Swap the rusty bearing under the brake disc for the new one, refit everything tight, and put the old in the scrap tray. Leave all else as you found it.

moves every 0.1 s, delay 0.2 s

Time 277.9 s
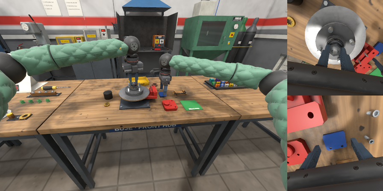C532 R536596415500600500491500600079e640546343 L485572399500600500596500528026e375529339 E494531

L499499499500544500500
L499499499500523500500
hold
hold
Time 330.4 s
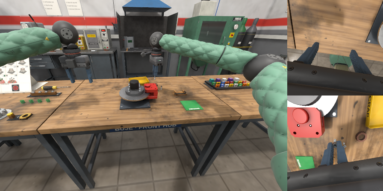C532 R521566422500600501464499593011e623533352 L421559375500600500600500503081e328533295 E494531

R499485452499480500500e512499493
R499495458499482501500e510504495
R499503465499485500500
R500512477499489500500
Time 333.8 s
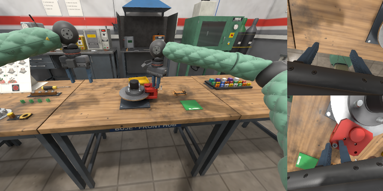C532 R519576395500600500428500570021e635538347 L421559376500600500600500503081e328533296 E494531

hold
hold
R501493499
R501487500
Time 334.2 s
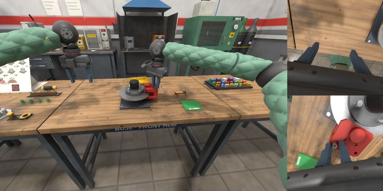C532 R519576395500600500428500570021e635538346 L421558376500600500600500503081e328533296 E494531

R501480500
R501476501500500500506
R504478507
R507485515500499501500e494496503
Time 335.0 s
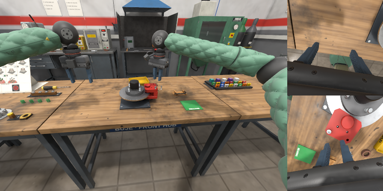C532 R523567403500600500426500568027e634535347 L421559376500600500600500503081e328533296 E494531

R518522540501497500500
R517525540501496500500e491515508
R516525538501496500500e490513508
R515526536501497500500e487514510
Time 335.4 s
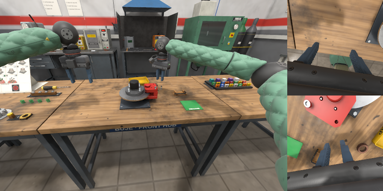C532 R530575420500600499423500564027e632540348 L421559376500600500600500503081e328533295 E494531

R513525528501497500500e490515508
R510521522501497500500e491514507
R507516514e492511506
R504511507e493509505
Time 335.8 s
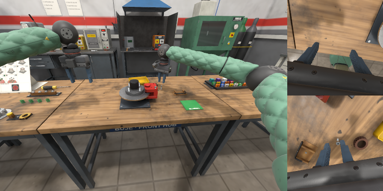C532 R536586434500600500420500560027e630544350 L421558375500600500600500503081e328533295 E494531

R502505502e494506504
hold
hold
hold
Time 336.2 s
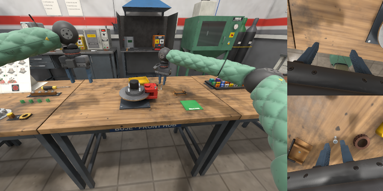C532 R537591437500600500419500559027e629547351 L421559375500600500600500503081e328533295 E494531

R500502499
R499506499
R499508499
R500509499
R501508499
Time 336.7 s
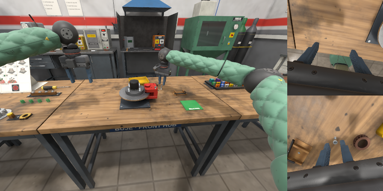C532 R537592437500600500419500559027e629547351 L421559375500600500600500503081e328533295 E494531

R501507499
R501503499
hold
hold
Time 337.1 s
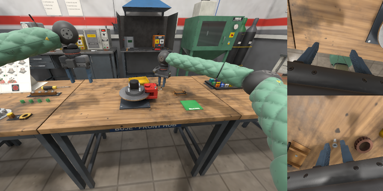C532 R537596437500600500419500559027e629549351 L421559375500600500600500503081e328533295 E494531

R500498499500499500474
hold
R501498499500500500500
hold
hold
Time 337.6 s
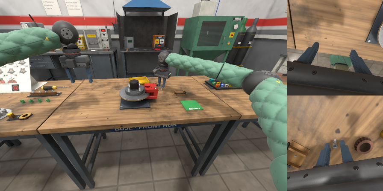C532 R536596437500600500419500559016e629550351 L421559375500600500600500503081e328533295 E494531

R500499499
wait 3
R501493499
R500485498500499500500
R498475495500493500500e493490503
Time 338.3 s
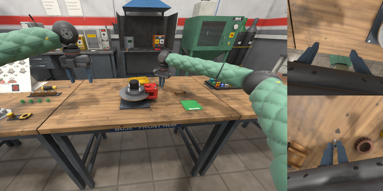C532 R537596437500600500419500559012e629550351 L421559375500600500600500503081e328533295 E494531

R494467490500486500500
R489461482500477500500
R484457475500470500500
R481458471500466500500e493486502
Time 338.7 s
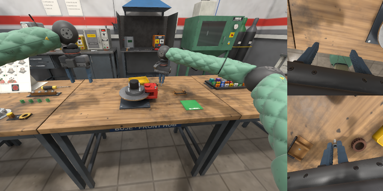C532 R535585435500600500412500547012e629545351 L421558375500600500600500503081e328533295 E494531

R479459468500463500500e491485503
R478462467499461500500e489487504
R479467467499461500500e490492504
R481477470500464500500e491496504
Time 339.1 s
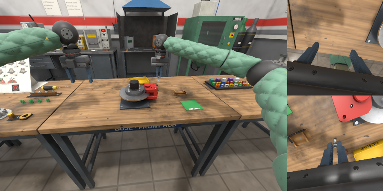C532 R526569423500600501400500498012e628538350 L421559375500600500600500503081e328533295 E494531

R485488475500469500500e493501504
R491503484499478500500
R496512491499488501500
R499517496500495501500
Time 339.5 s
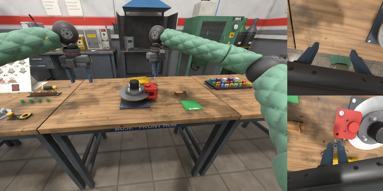C532 R519561412501600500413501451012e626535351 L421558376500600500600500503081e328533296 E494531

R501514498
R501507499
R501501499
hold
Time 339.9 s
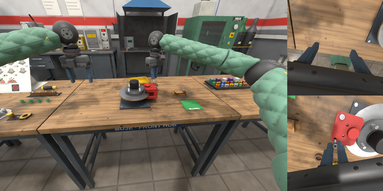C532 R518567410500600500417500444012e627539351 L421559376500600500600500503081e328533295 E494531

hold
R501501500
R501504500
R501505499
R501505499
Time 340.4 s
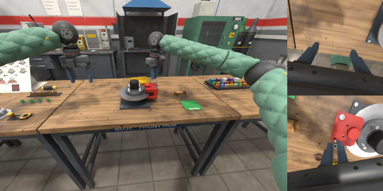C532 R518568411500600500417500445012e627539351 L421559376500600500600500503081e328533296 E494531

R501504499
R501503499
R501501499
hold
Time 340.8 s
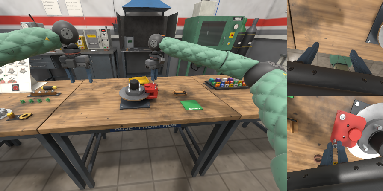C532 R518571411500600500417500445012e627541352 L421559376500600500600500503081e328533296 E494531

hold
R501502499
R501506499
R501508499e497503502
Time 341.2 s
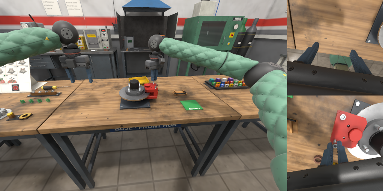C532 R518571411500600500417500445012e627541352 L421559376500600500600500503081e328533296 E494531

R501507499e497502502
R501506499e496505503
R501505499
R501502499 L501499499
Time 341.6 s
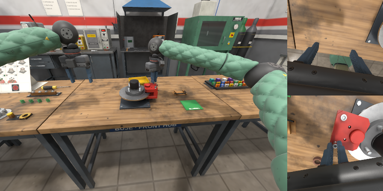C532 R518575411500600500417500445012e628541351 L421558376500600500600500503081e328533296 E494531

hold
hold
hold
R501500500500504500500
R501500500500522500500
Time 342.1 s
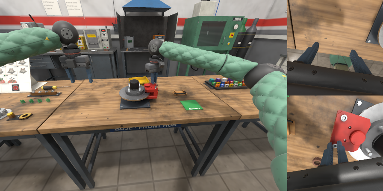C532 R518576411500600500417500445012e628542351 L421559376500600500600500503081e328533296 E494531

R501500500500542500500e496498502
R501500500500553500500
R501500500500555500500
R501500500500555500500e496498502
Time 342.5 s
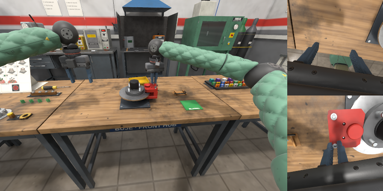C532 R518576411500600500402500482012e628542351 L421559376500600500600500503081e328533296 E494531

R501500500500555500500
R501500500500556500500e497496501
R501500500500555500500
R501500500500555500500e495495502
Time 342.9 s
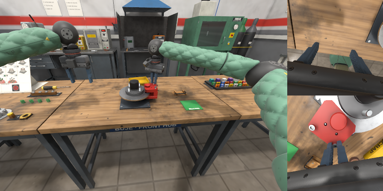C532 R518576411500600500418500558012e628540351 L421559376500600500600500503081e328533296 E494531

R501500500500556500500
R501500500500555500500
R501500500500556500500e497496501
R501500499500555500500
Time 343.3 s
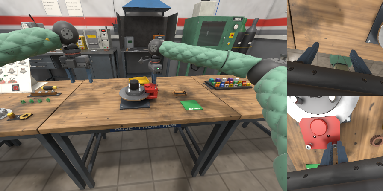C532 R518576411500600500484500599012e628537350 L421559376500600500600500503081e328533296 E494531

R501500499500556500500e496494501
R501500500500556500500
R501500500500556500500
R501500500500555500500e495496502
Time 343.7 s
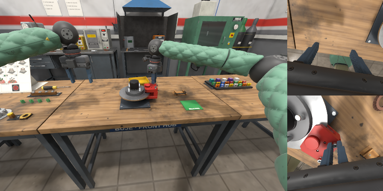C532 R518576411500600500559500581012e628534350 L421559376500600500600500503081e328533296 E494531

R501500500500555500500
R501500499500556500500e496494501
R501500499500555500500
R501500499500554500500e496494501
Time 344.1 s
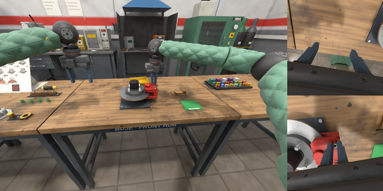C532 R518576411500600500599500513012e628531349 L421559376500600500600500503081e328533296 E494531

R501500499500554500500
R501500500500556500500e495493501
R501500500500554500500
R501500500501555500500e495494501
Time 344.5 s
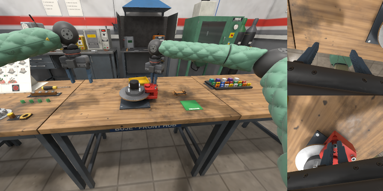C532 R518576411500600500579500438012e628528348 L421559376500600500600500503081e328533296 E494531

R501500500500551500500
R501500500500533500500
hold
hold
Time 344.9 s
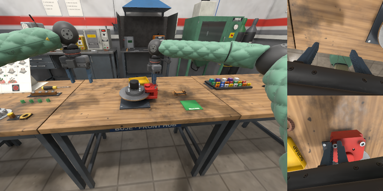C532 R518576411500600499517499401012e628524348 L421559376500600500600500503081e328533296 E494531

R501500500501500500500
hold
hold
R501500500501499500510
R501500500501499500508
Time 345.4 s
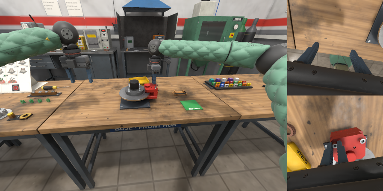C532 R518576411500600500511500401012e627523347 L421559376500600500600500503081e328533296 E494531

hold
hold
R501498498500496501500
R501498498500478501500e497504503
R501498499500458500500
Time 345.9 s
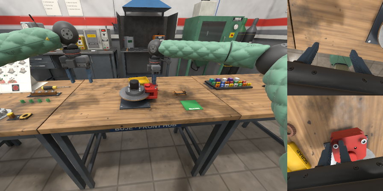C532 R518577411500600500512500401020e628523347 L421559376500600500600500503081e328533296 E494531

R501498499500447500500
R501499499500444500500e496513506
R502500499500444500500
R501498499500444500500e495511506
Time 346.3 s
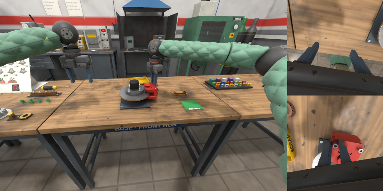C532 R518576411500600500558500419020e628526348 L421559376500600500600500503081e328533296 E494531

R501498499500444500500
R500498499500444500500e496511505
R501499499500446500500
R501499499500445500500e496510505
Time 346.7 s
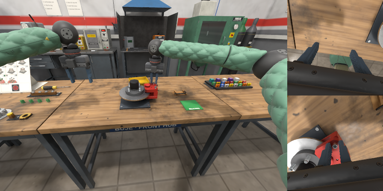C532 R518576411500600500599500487020e628529349 L421559376500600500600500503081e328533296 E494531

R501499499500444500500
R501499499500445500500e495509505
R501499499500445500500
R500498499500444500500
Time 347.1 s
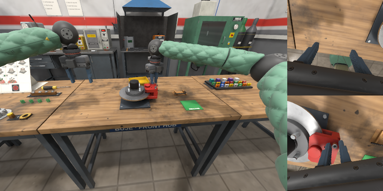C532 R518577411500600500578500562020e628533349 L421559376500600500600500503081e328533296 E494531

R501499499500445500500e497511504
R501499499500444500500
R501498499500445500500e497507503
R501499499500445500500
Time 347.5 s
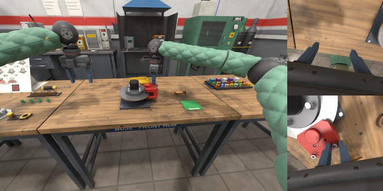C532 R518577411500600500509500600020e628536350 L421559376500600500600500503081e328533296 E494531

R501498499500445501500
R501499499500446501500e496509504
R501499499501445500500
R501498498501445500500e495507504
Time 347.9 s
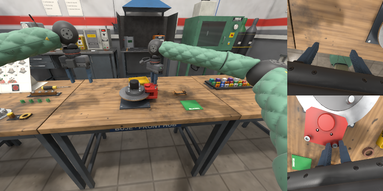C532 R518576411500600500434500575020e628539351 L421559376500600500600500503081e328533296 E494531

R501498498500445500500
R501498499500445500500e495508504
R501499500500444500500
R501498500500448500500e495508504
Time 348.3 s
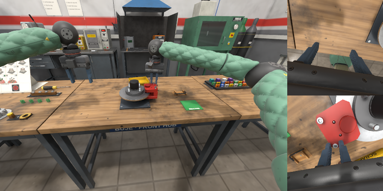C532 R518576411500600500400500506020e628541351 L421559376500600500600500503081e328533296 E494531

R501499499500467500500
hold
hold
R501498499500500500480
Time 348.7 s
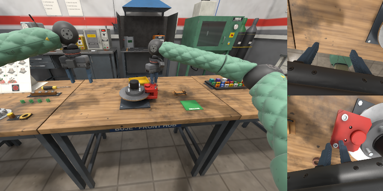C532 R518576411500600500419500441020e628543352 L421559376500600500600500503081e328533295 E494531

hold
hold
hold
R501499499500504500500
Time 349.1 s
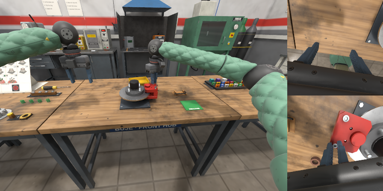C532 R518576411500600500420500440012e628543352 L421559376500600500600500503081e328533296 E494531

R501499499500523500500e496499502
R501499499500543500500
R501499499500553500500e497496501
R501499499500555500500
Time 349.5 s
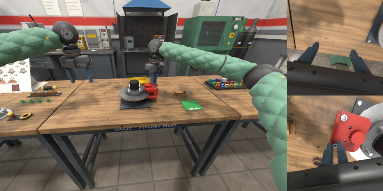C532 R518576411500600500413500451012e628543352 L421559376500600500600500503081e328533296 E494531

R501499499501555500500
R501499499501555500500e496498502
R501499499500555500500
R501499499500556500500e497496501
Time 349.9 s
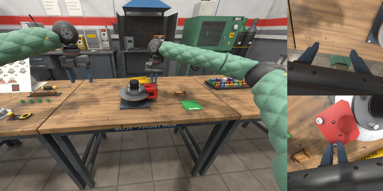C532 R518576411500600500404500527012e628540351 L421559376500600500600500503081e328533296 E494531

R501499499500556500500
R501499499500556500500e497496501
R501499499500556500500
R501499500500555500500e497496501
